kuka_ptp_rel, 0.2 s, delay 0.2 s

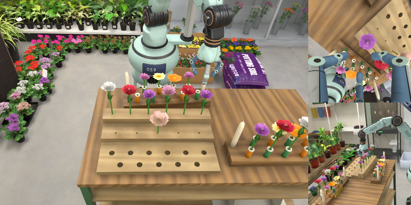R joints -21 23 84 -3 67 93, 503 187 255, 1 0 -100, 33 -94 1, 62, tips 0 -39 142, 34 20 142, -34 20 141. Torso joints 305. Base. Camera 1262 -60 820, -73 4 -69, 3 100 3

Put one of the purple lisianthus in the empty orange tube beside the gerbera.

PTP_REL {A1 0.27, A2 2.40, A3 -2.35, A4 0.14, A5 0.36, A6 -0.29}
GRIP(62.7)
